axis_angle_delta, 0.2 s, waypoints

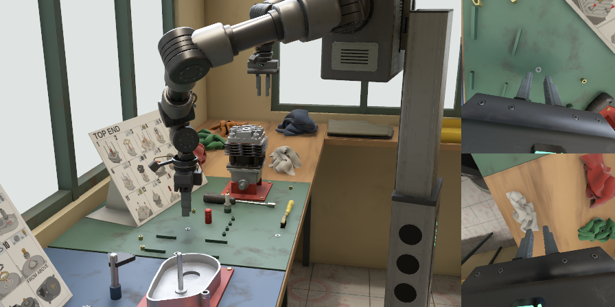R 489 -310 1088, 0 0 -100, 98 18 0, 20. L 454 341 866, 0 1 -100, 37 -93 0, 25. Base. Camera -261 1545 1435, 41 -87 -28, -90 -43 -1

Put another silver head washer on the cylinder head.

right position: 0.0 0.0 0.0
left position: -0.1 -0.2 -2.6; rotation: -0.37 0.61 0.70 0.7
base: 0.0 0.0 0.0
